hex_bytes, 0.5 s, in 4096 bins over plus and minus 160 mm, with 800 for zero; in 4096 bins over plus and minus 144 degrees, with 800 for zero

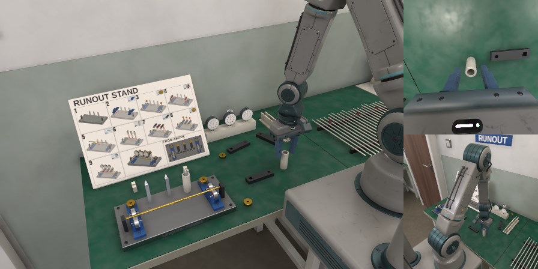R 242 601 789, 0 100 1, -92 1 -38, 44. Base. Camera 668, -3 55 84, 100 6 0

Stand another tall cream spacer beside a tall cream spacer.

80680689D8008008009A6800800800
